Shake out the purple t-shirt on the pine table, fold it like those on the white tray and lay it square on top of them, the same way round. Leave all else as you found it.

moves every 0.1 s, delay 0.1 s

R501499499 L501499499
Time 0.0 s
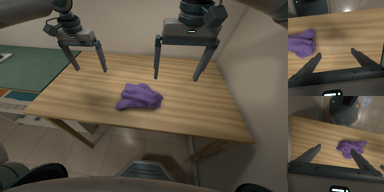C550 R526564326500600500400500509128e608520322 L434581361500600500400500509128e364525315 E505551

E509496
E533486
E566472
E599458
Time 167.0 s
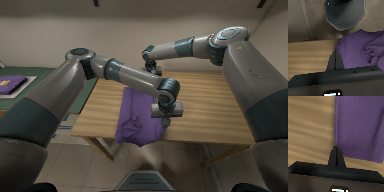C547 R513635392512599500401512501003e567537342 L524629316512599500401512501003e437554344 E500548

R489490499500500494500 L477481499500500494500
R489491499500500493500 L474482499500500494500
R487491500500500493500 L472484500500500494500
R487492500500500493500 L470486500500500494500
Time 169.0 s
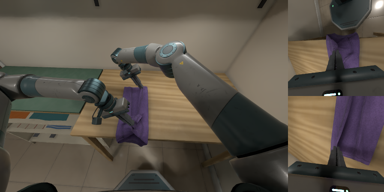C547 R495633393547588499412547501003e523549337 L483627318545589499411545501003e368564317 E500548

R499505498500499496500 L496513499500500496500
R499505498501500496500 L497512499500500497500
R501504499501500497500 L499511499500500497500
R501504498500500497500 L500509500501500497500
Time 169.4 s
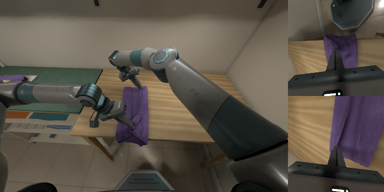C547 R494635393551586499414551501003e518552336 L481631318548587499413548501003e364567313 E500548

hold
L501502499
hold
hold
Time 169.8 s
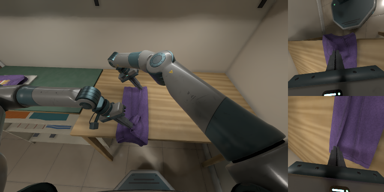C547 R494636393553585499415553501003e517554335 L481633318550586500414550501003e363569311 E500548

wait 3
R503499498 L502499499
L503499499
hold
hold
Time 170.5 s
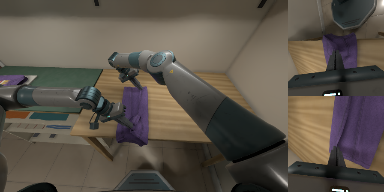C547 R494636393553585499415553501003e517554335 L481633318550587500413550501003e364569312 E500548

R502499499
hold
hold
R501499498500500500510 L501499499500500500510
R501499498500500500507 L501499499500500500508
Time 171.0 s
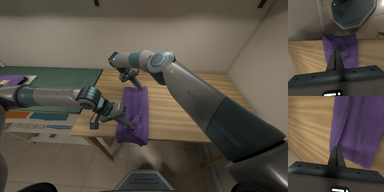C547 R495636393553585499415553501008e517554335 L481633318550587500414550501008e364569312 E500548

hold
hold
R501498498501500500513 L500499499500500500513
hold
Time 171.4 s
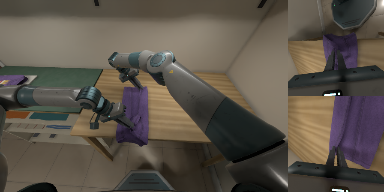C547 R494636393553585499415553501023e517554335 L481633318550586500414550501019e364569312 E500548

R500498499500500500503 L499499499500500500508
R497496499500500501500 L497497499
R494494498 L493495499
R489490498500500503500 L488492499
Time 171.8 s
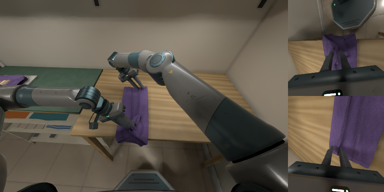C547 R493635393552585499415552501026e516554335 L480632318550586500414550501027e362569311 E500548

R486487498500500505504 L484490499500500500503
R486485498500500507500 L482488499
R488485498500500508500 L481487499
R493486499501502508500 L483487500500501501500
